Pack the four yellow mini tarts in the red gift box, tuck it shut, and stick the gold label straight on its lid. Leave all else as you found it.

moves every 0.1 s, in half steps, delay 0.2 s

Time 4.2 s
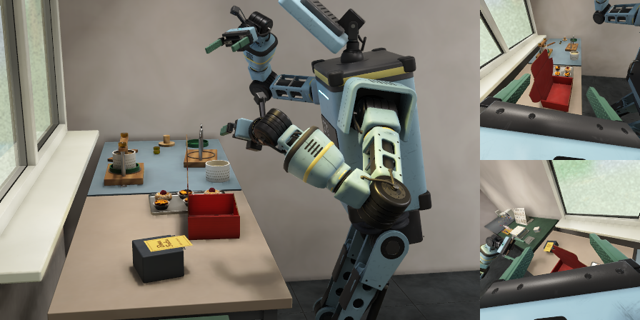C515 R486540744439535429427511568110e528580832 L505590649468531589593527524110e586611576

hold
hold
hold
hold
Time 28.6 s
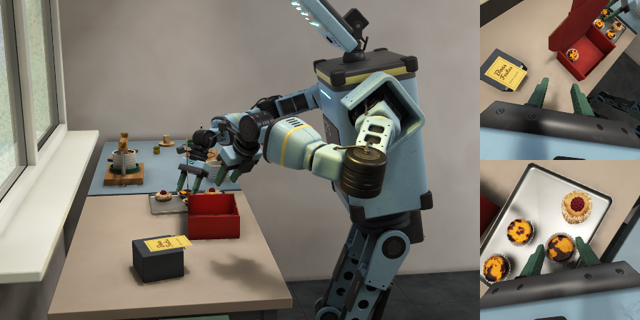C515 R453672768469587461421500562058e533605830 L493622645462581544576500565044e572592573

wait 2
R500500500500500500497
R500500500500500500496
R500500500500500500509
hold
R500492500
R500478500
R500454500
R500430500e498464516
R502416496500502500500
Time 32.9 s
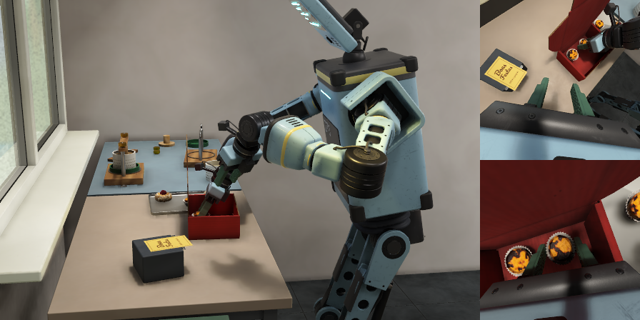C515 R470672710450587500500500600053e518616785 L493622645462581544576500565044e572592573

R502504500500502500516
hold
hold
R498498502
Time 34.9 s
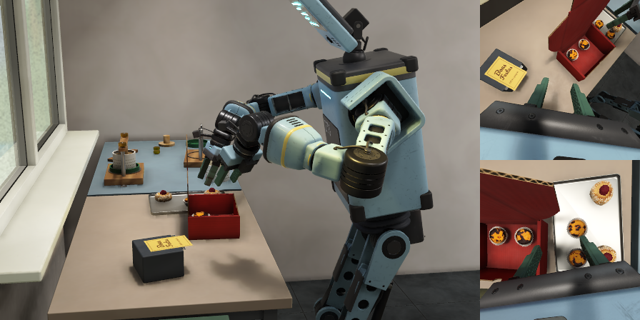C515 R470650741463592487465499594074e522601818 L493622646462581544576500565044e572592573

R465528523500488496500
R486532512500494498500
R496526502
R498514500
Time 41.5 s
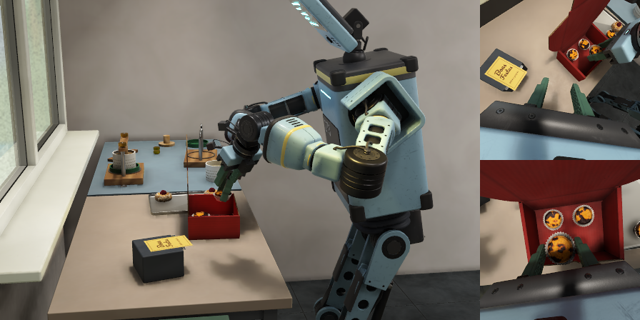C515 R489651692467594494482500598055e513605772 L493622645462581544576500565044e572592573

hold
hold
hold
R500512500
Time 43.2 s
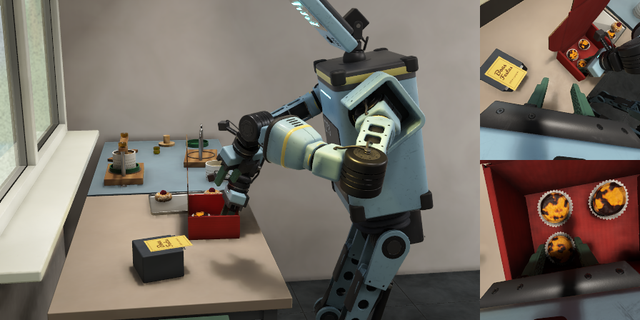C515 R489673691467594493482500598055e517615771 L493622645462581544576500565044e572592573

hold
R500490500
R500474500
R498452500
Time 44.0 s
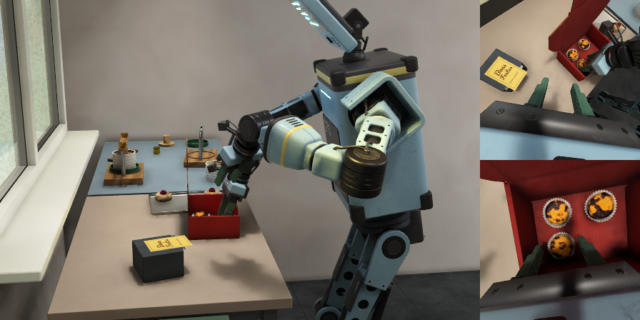C515 R489664691466594493482501598069e515611771 L493622645462581544576500565044e572592573

R491470554500478502500
R488490566500470502500
R488496576500466500500
R486498580500466500500e510482598
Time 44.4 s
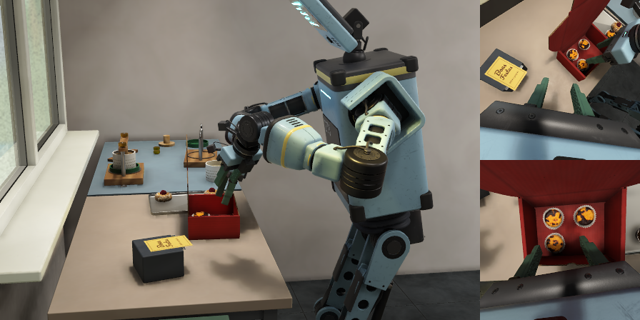C515 R488652700467594489469500595074e513604785 L493622645462581544576500565044e572592573

R486500580500466502500
R488500580500466502500
R488498580498466500500
R488498580498464500500
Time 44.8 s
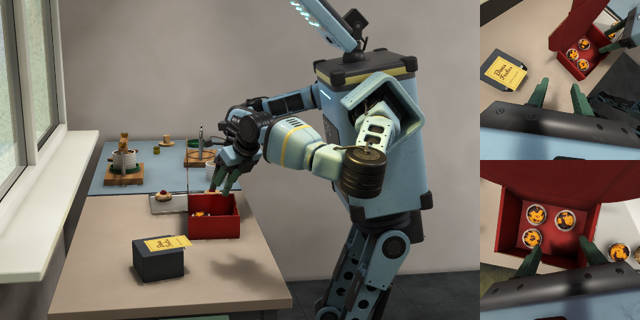C515 R485651717470593481445500584074e516601806 L493622645462581544576500565044e572593573

R488500580500464502500
R488500578500466502500
R488500578500466500500
R490506570500470500500
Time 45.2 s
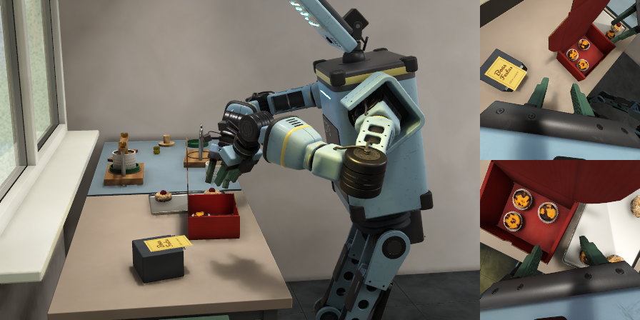C515 R483651734475593472425500567074e525598824 L493622645462581544576500565044e572593573

R493516556500476502500
R495526538500482500500
R498532518
R498528506e502502500
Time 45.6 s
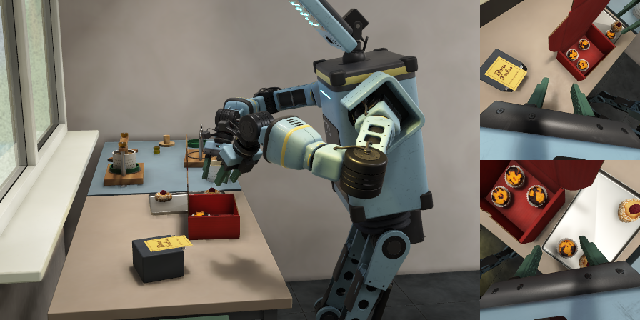C515 R481652747481593468414500551074e531596831 L493622646462581544576500565044e572593573

R500516500
hold
hold
R500500500
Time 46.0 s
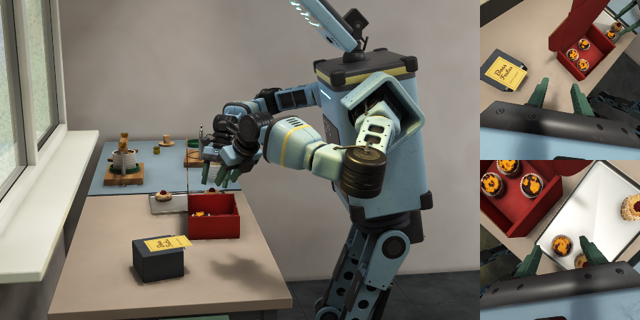C515 R480658750482593467412500548074e532597832 L493622645462581544576500565044e572592573

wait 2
R502516502
R504536504
R506552504
R504556502
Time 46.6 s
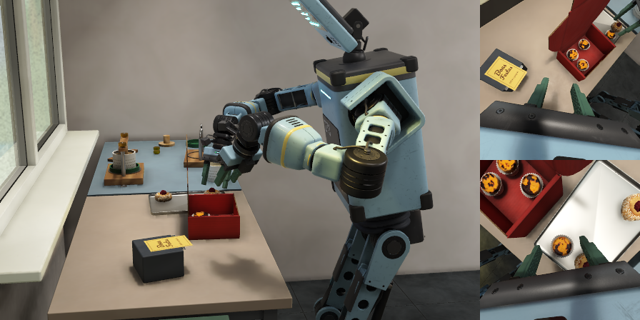C515 R480659750482593467412500548074e532597832 L493622645462581544576500565044e572592573

R502550502
R500538502
R500522500
R500508500
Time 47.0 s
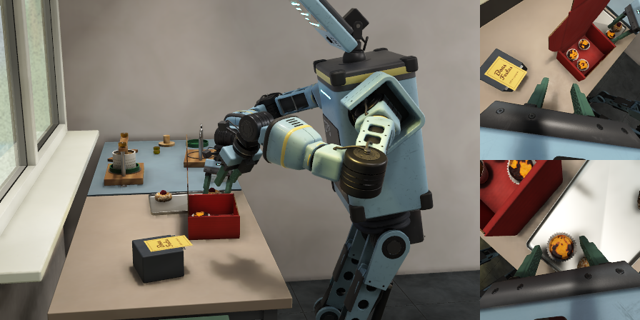C515 R481671751482593467412501548074e533603831 L493622645462581544576500565044e572592573

hold
R500500500500500500497
R500500500500500500496
hold
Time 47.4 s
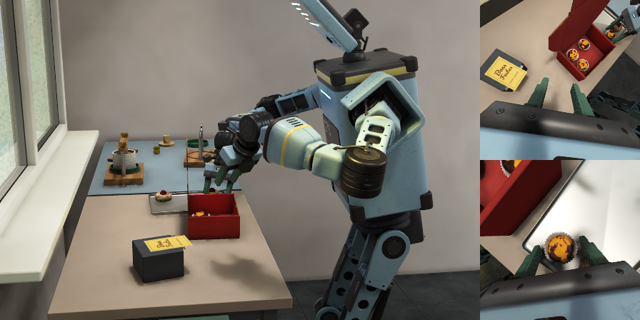C515 R481673751482593467412500548074e533604831 L493622645462581544576500565044e572592573

R500500500500500500497
hold
R500500500500500500497
hold
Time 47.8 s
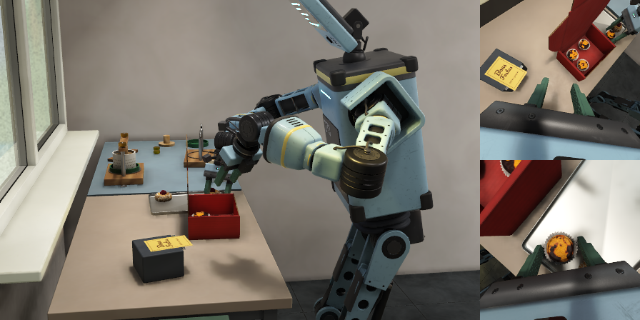C515 R481673751482593467412500548067e533604831 L493622645462581544576500565044e572592573

R500500500500500500497
hold
R500500500500500500497
hold
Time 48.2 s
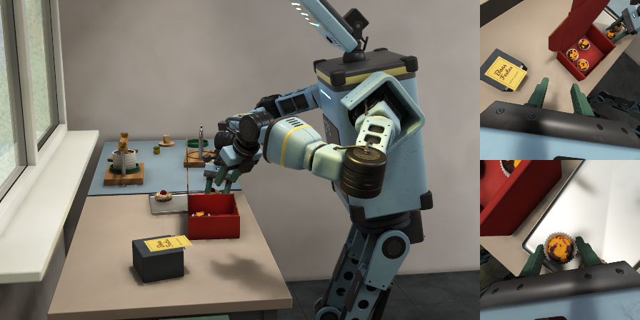C515 R481673751482593467412500548061e533604831 L493622645462581544576500565044e572592573

hold
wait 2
R500500500500500500497
R500500500500500500496
hold
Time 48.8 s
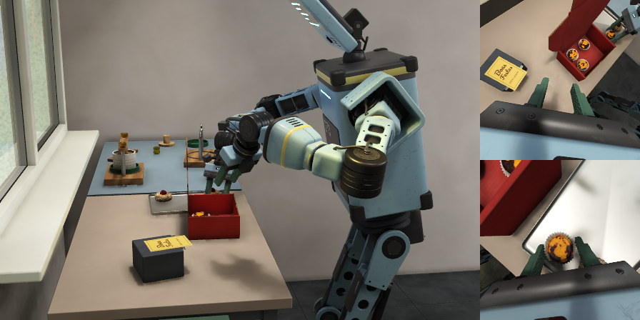C515 R481673751482593467412500548057e533604831 L493622645462581544576500565044e572592573

hold
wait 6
R500482500
R500460500
R500432500
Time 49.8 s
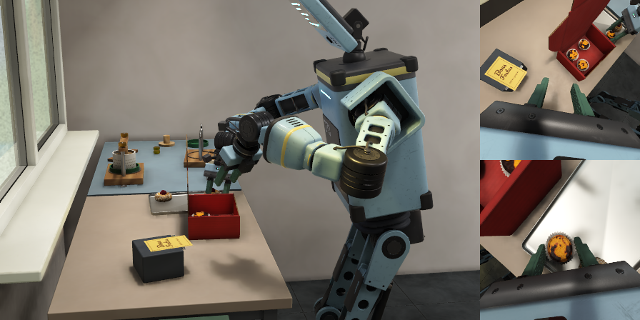C515 R481672751482593467412500548054e533603831 L493622645462581544576500565044e572592573

R500414498
R502412492500504500500
R502424484500512500500e486466498
R505450472500520500500
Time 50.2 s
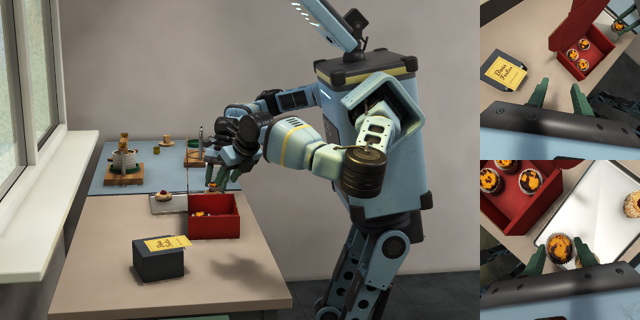C515 R481657750482593467413500549054e533598833 L493622645462581544576500565044e572592573

R505476460500526500500
R505494452500532500500
R507500450500536500500
R507502448500538500500
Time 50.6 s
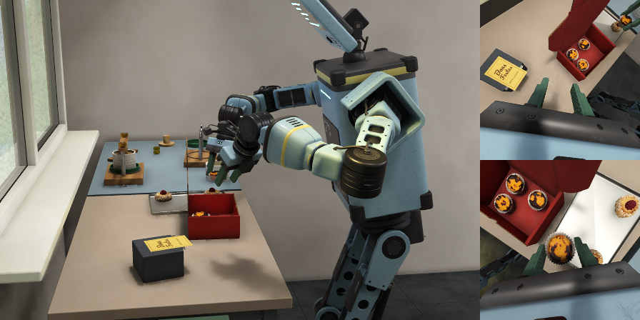C515 R482648743477593471422500562054e529594830 L493622645462581544576500565044e572592573

R507502448498538500500
R507502448498536500500
R509502450500536500500
R509502450500536500500
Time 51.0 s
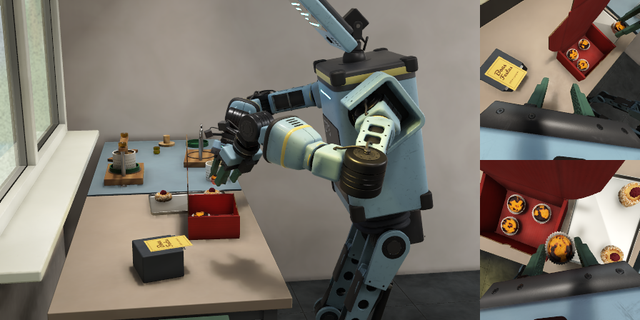C515 R484648731469593479445500583054e521599817 L493622645462581544576500565044e572592573

R507502450500538500500e474508433
R507502450500538500500
R509500450500536500500
R509506456500532498500
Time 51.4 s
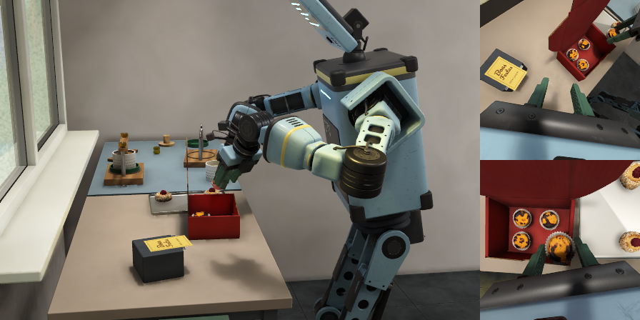C515 R486649720464593489470500595054e515601803 L493622645462581544576500565044e572592573

R507512464500526500500
R505522478500516500500
R500526490500508500500
R500518496
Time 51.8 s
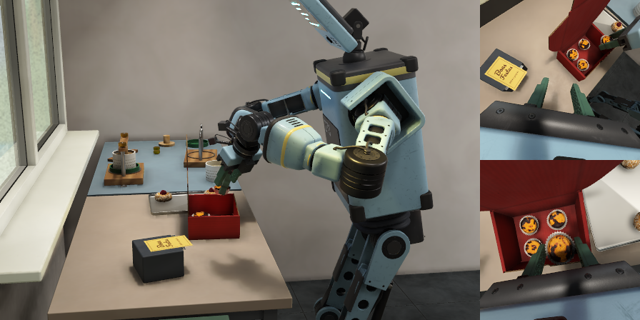C515 R487651712463593496488500599054e514604793 L493622645462581544576500565044e572592573

R500508498
hold
hold
hold
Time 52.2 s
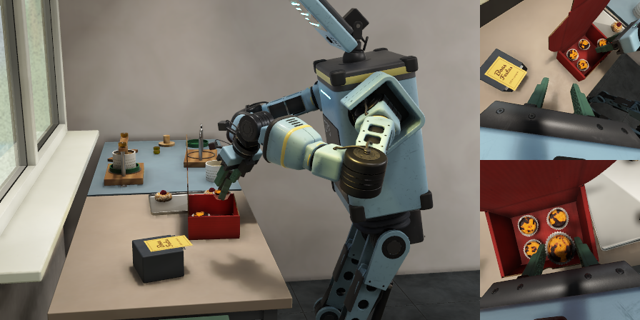C515 R487654712463593497490500600054e514606790 L493622645462581544576500565044e572592573

R502512500
R502528500
R500546502
R498558500
R500562500
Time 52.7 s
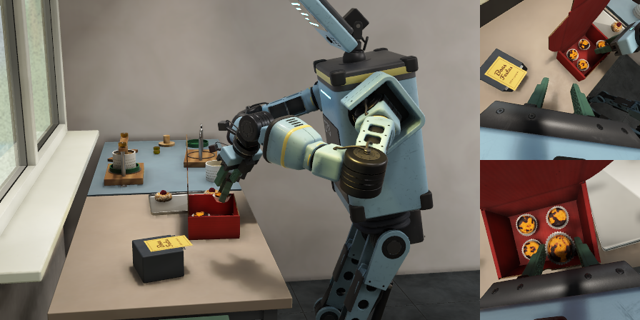C515 R487658712463593497490500600054e515608790 L493622645462581544576500565044e572592573

R500556500
R500542500
R502530500
R500514500
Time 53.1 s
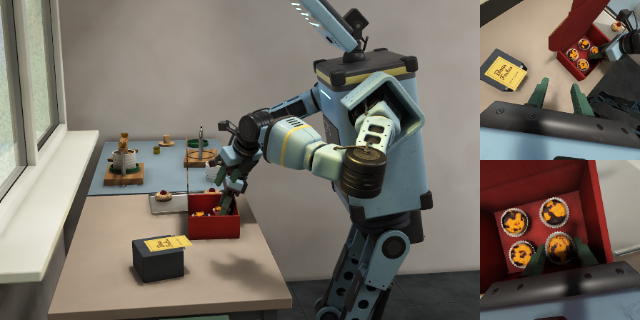C515 R487670712463593497490500600054e517613790 L493622645462581544576500565044e572592573

hold
hold
R500502502500502500515
hold
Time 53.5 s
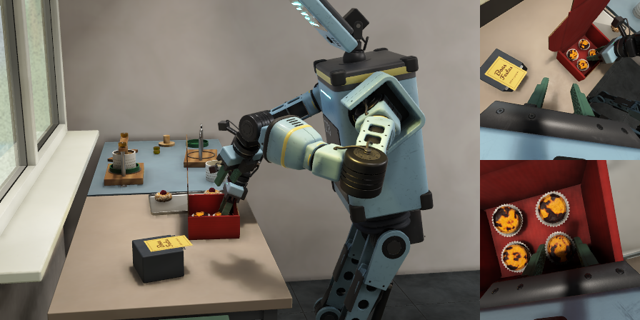C515 R487673712463593497490500600054e518615790 L493622645462581544576500565044e572592573

hold
hold
R500490500
R500472500
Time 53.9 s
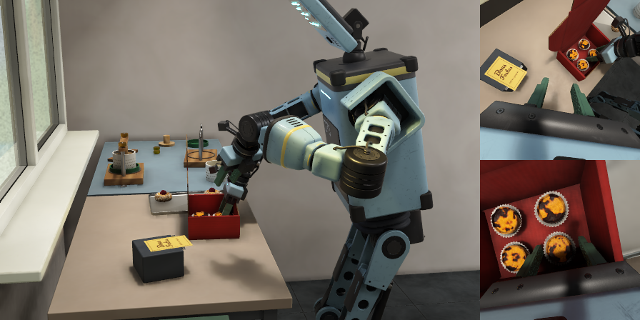C515 R487674712462593497491500600069e518615790 L493622645462581544576500565044e572592573

R500446500
R498420498e480458506
R498410504498494500497
R494412514498488500500
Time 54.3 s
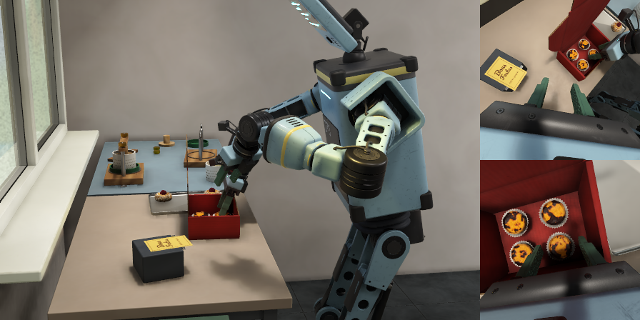C515 R487665712462593497491500600069e517612790 L493622645462581544576500565044e572592573

R487430526500480502497
R481452532498472504500
R477468537496466504497 L498502502504502502497
R477474541496464502500 L492504504508506504500
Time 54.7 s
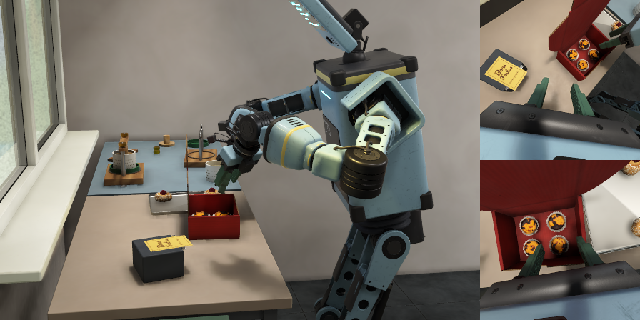C515 R485648715462592491480501598063e514603796 L493622645462581544576500565044e572592573

R477474541498464504497 L484508506512510504497
R479474542496464504500 L476512509518514508500
R479476542496462504497 L470516511524516511497
R479476544496462504500 L468516513526518511500
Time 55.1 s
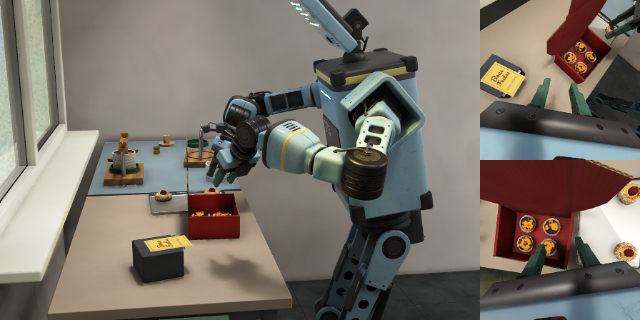C515 R480642724464591479454502589057e517598810 L490623647462576552579498561038e573593573

R477474543496464504497 L466516513528520513497
R477474543498464504500 L466516511528520513500
R479474542498462504497 L468516511528518513497
R481474542496462504500 L468514511528518513500
